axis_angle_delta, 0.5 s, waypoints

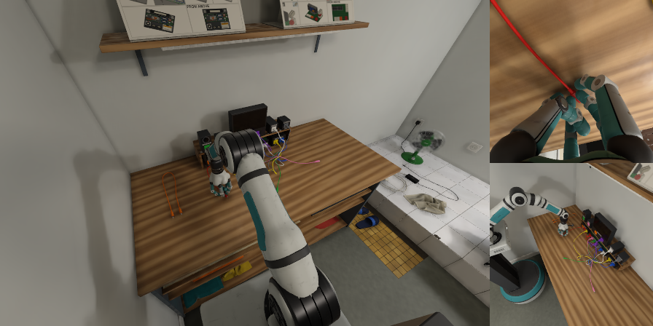R 657 -2 20, -14 -5 -99, -94 -31 15, 22, tips 0 28 100, 21 -7 146, 10 11 147, -9 11 147, -21 -7 147. Base. Camera 20 153 835, 67 -30 -68, -41 -91 0

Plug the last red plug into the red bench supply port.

position: 0.0 0.0 2.6; rotation: 0.20 -0.08 0.98 2.0; gripper: 0.6; thumb: 0.0 0.0 0.1; index: 0.0 0.0 0.0; middle: -0.8 -0.2 -0.3; ring: 0.8 0.0 -0.3; little: 0.0 0.0 0.0
base: 0.0 0.0 0.0
